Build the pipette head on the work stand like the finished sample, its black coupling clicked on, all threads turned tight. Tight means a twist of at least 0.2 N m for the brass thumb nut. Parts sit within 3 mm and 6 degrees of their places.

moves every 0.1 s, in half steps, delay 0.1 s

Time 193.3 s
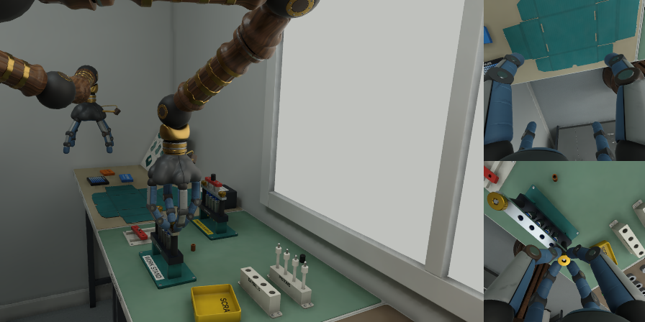C512 R461586478501600500547500412023t500478680i520500680m500521680r478499680e518455415 L348567631500600500588500452195t500610679i610500679m500390679r390500679e364508528

R497500499500520500500t500513494i487501492m500488493r514501493
R497498499500558500500i486501492m500487493r514500493
R497498497500588500500t500513493i484500491m500484491r516499492e506538483
R497498497500598500500t500513493i483500490m500482490r517499491
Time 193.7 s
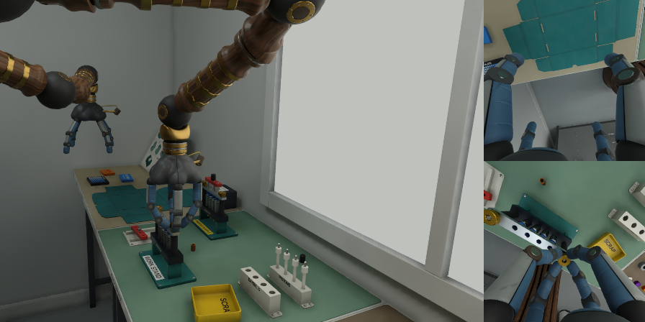C512 R460586478500600500519500402020t500481679i519500679m500520679r479500679e519458414 L348567631500600500588500452195t500610679i610500679m500390679r390500679e364508528

R497498497500600500500i482500490
R497498499500600500500
R497498499500598500500e502544480
R497498499502598499500
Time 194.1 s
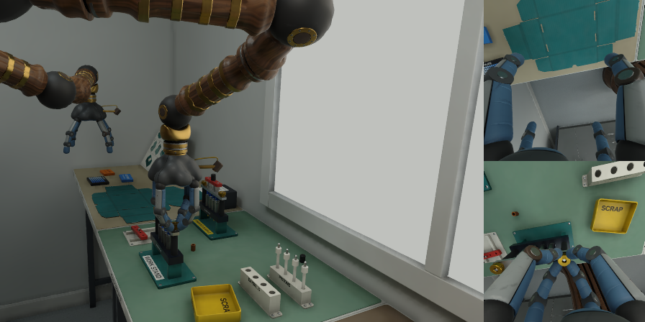C512 R461587478500600500446500416020t500481679i519500679m500520679r479500679e520468407 L348567631500600500588500452195t500610679i610500679m500390679r390500679e364508528

R497498499501600497500
R497498499499600498500
R497498499500598500500
R498498501500598500500e495546483
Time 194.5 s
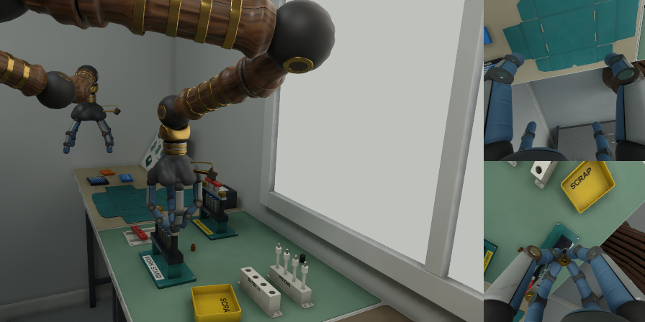C512 R461587478500600500403500476020t500481679i519500679m500520679r479500679e520478401 L348567631500600500588500452195t500610679i610500679m500390679r390500679e364508528

R498498501500600500500
R498498501502600499500
R498498501502598499500
R498498501500598500500
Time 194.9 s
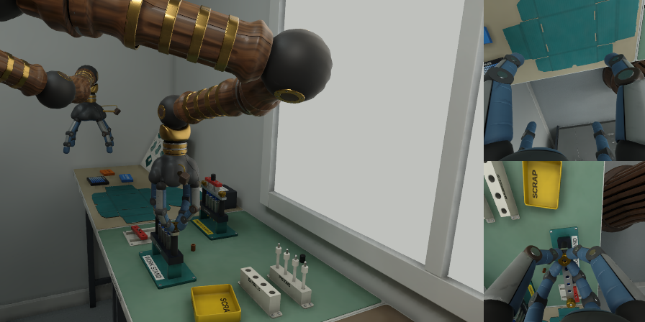C512 R460587478500600500413500549020t500481679i519500679m501520679r480500678e519490396 L348567631500600500588500452195t500610679i610500679m500390679r390500679e364507528

R498498501500602500500e483556485
R498498501499604498500
R498498501501604497500m498482490r516498491
R500498500502604499500
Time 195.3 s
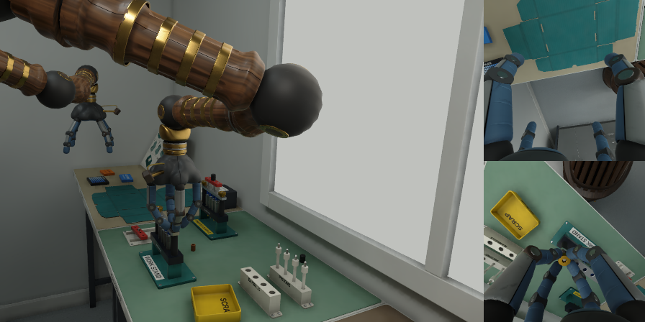C512 R460587478500600500473500596020t500481679i519500679m501520679r480500678e515503391 L348567631500600500588500452195t500610679i610500679m500390679r390500679e363507528

R500498500502604499500e471564486
R500498500499604498500
R500498500499604498500
R500498500502606499500
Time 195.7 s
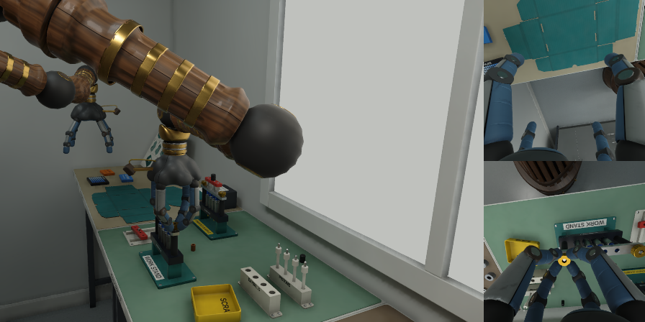C512 R460587478500600500550500587020t500481679i519500679m500520679r480500678e509518386 L348567631500600500588500452195t500610679i610500679m500390679r390500679e363508528

R499498498502610499500e452570489
R499498498499610498500
R499498498499608498500
R499498498501608497500t500512493i483500490m499485491r515499492e437570500
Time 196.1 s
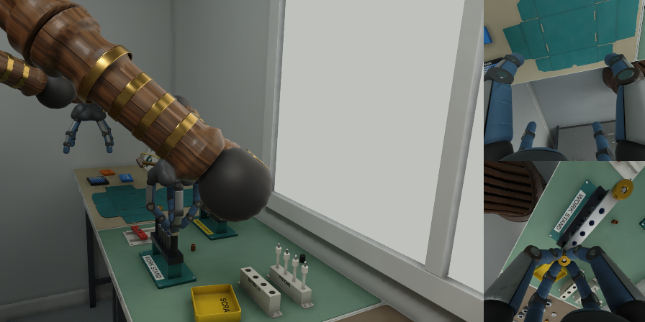C512 R460587478500600500598500522020t500481679i519500679m500520679r480499678e498534383 L348567631500600500588500452195t500610679i610500679m500390679r390500679e363507528

R499498498501610497500t500506497i492500496m500493496r507500496
R499498498499608498500t500499500i501500500m500501500r500501500e430566509
R498498496499576498500r499500500
R497498497499530498500t500499500i502500500m500502500r499500500
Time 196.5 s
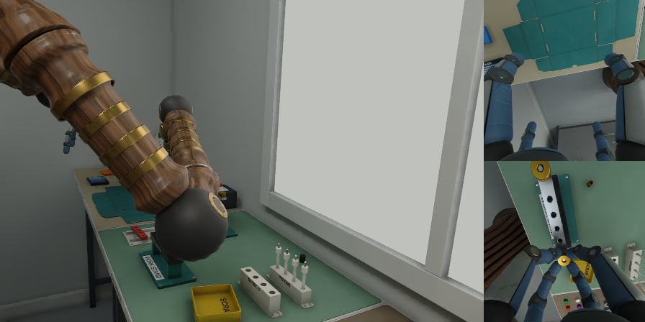C512 R460587478500600500583500445023t500479680i520499679m500521679r478500679e482550382 L348567631500600500588500452195t500610679i610500679m500390679r390500679e364507528

Rt500499500i502501500m500502500r498500500
Rt500497499i503501499m500504499r496500499
Rt500495499i504501499m500504500r496500500
Rt500496499m500503500r498500500
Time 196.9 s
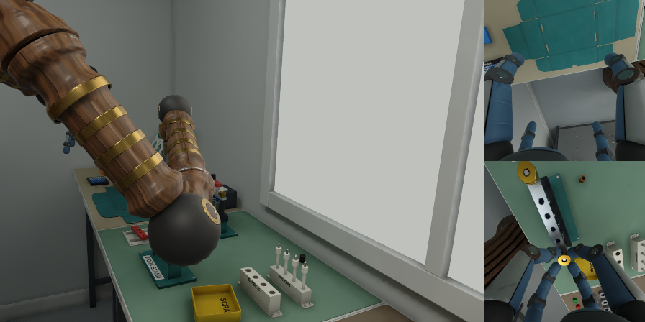C512 R460587478500600500580500440028t500477679i523500679m500524678r476500678e479552382 L348567631500600500588500452195t500610679i610500679m500390679r390500679e364507528

R497498499500480500500t500498500
R499498498500436500500e552456500
R499500498500402500500t500501500
R499500498500392500500e575426504
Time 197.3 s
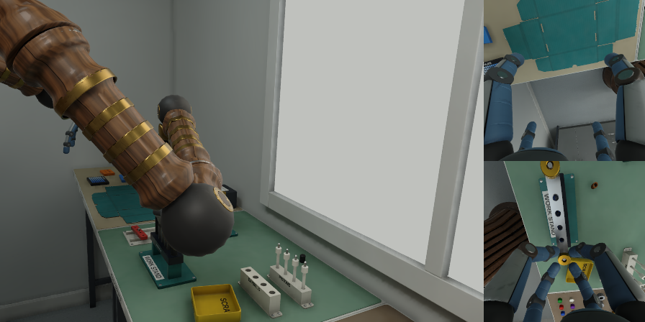C512 R461587478501600500595499468033t500474679i526500678m500526679r474500679e484548382 L348567631500600500588500452195t500610679i610500679m500390679r390500679e364507528

R497498499501390502500
R497496499501390502500
R497498499499392503500e558424515
R497498499498392501500
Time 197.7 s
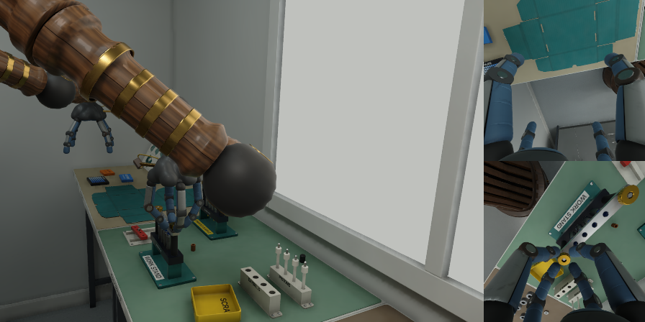C512 R460587478501600500587499549032t500475679i526500678m500526679r474500679e499532383 L348567631500600500588500452195t500610679i610500679m500390679r390500679e364507528

R499498498500392500500
R497498499501394502500e541428520
R497496499499396503500
R497496499500396500500
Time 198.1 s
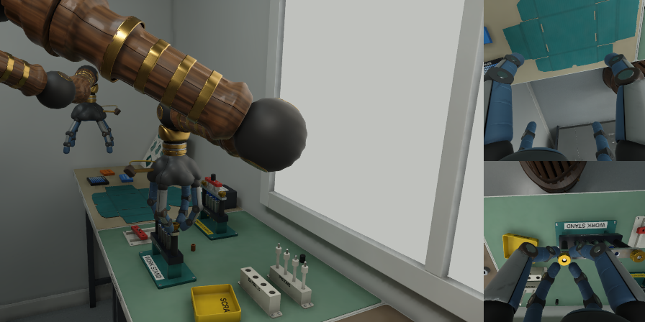C512 R460587478500600500513500599032t500475679i526500678m500526679r474500679e512512388 L348567631500600500588500452195t500610679i610500679m500390679r390500679e364508528

R499498498500396500500
R497498497498398501500e525434529
R497498499500398500500
R497498499500398500500
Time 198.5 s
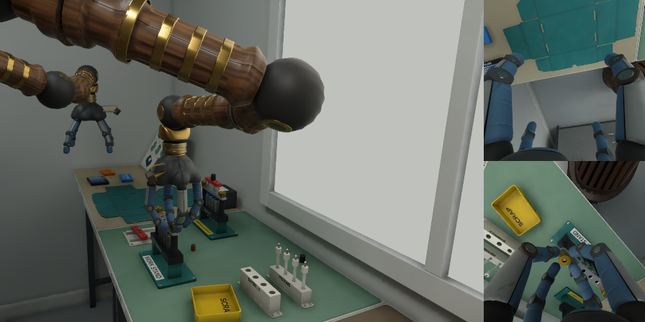C512 R460587478501600500447500585032t500475679i526500678m500526679r474500679e516501392 L348567631500600500588500452195t500610679i610500679m500390679r390500679e364508528

R497498499500400500500
R497498499500402500500
R497498499498402501500e510440535
R497496499498402501500
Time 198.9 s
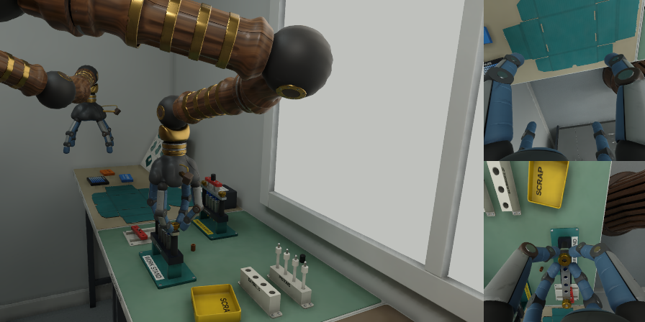C512 R460587478501600500401501515032t500475679i526500678m500526679r474500679e520485399 L348567631500600500588500452195t500610679i610500679m500390679r390500679e364508528

R497498499500402500500
R497498499500400500500
R497498499500400500500
R497498499500402500500
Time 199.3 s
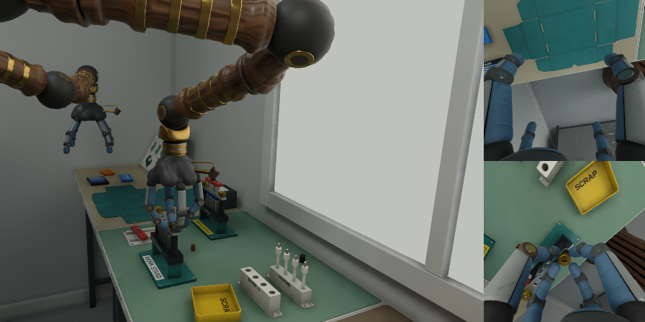C512 R460587478501600500418501443032t500475679i526500678m500526679r474500679e520474404 L348567631500600500588500452195t500610679i610500679m500390679r390500679e364508528

R499498498500402500500e496450534
R497498499500402500500
R497498499500402500500
R497498499498400501500t500502500i499500500m500498500r502500500
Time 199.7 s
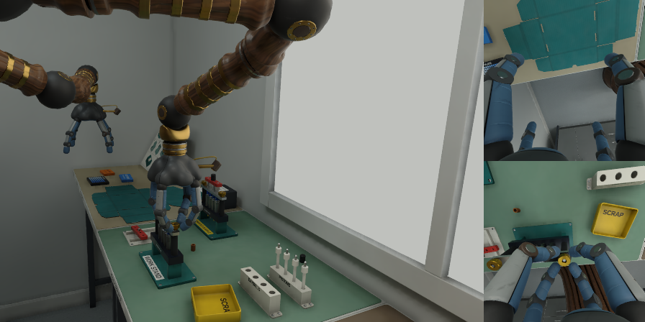C512 R460587478501600500470501404032t500475679i526500678m500526679r474500679e520465409 L348567631500600500588500452195t500610679i610500679m500390679r390500679e364507528

R499496498498400501500t500505500i496500500m500495500r504500500
R497498499500402500500r505500500
R497498499500432500500t500505500i496500500m500495500r505500500e494472522
R497498497500472500500t500500499i496500500m500495500r500501500
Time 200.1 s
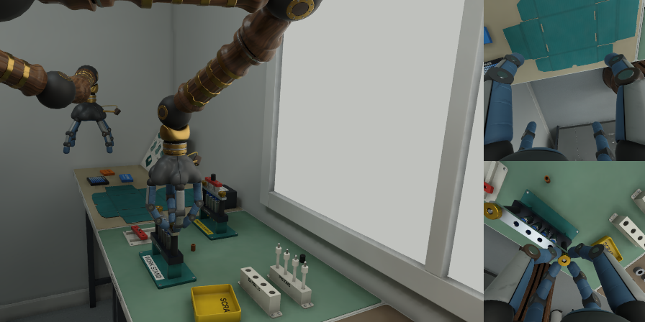C512 R460587478501600500542500409024t500479679i523500679m500522679r477500679e518456415 L348567631500600500588500452195t500610679i610500679m500390679r390500679e364508528

Rt500499500i496500501m500499500r499500500
R499498498i495500500
R499498498500502500500t500505498i495500497m500493496r507500497
R497500499500532500500t500509496i491500494m500488494r512500494
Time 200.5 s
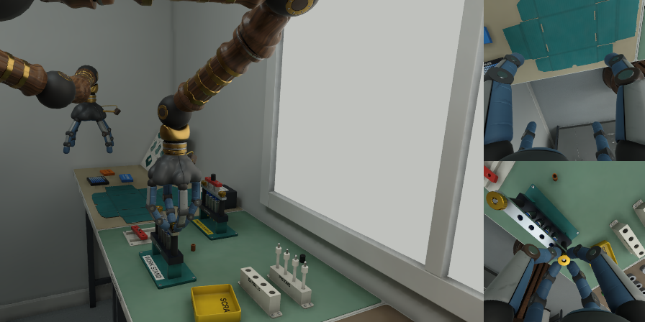C512 R461587478500600500547500412024t500478679i520500680m500521679r477500679e518454416 L348567631500600500588500452195t500610679i610500679m500390679r390500679e364507528

R497500499500572500500t500509496i490500494m500487494r513500494
R497498499500594500500t500509495i488501493m500486493r514500493e507540480
R497498499502598499500t500510495i487501492m499484492r515499492
R497498499502598499500t500512494i484501491m499482490r518499491
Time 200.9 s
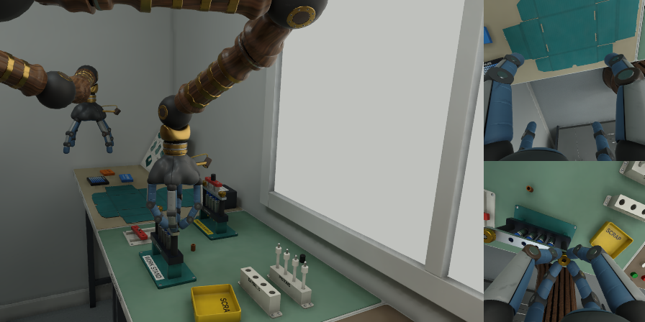C512 R460587478500600500494500400020t500480678i519500678m501520679r479501678e519460413 L348567631500600500588500452195t500610679i610500679m500390679r390500679e364508528

R497498499500600500500r517499491
R497498499500600500500
R497498499499598498500e501544482
R497498499499598498500
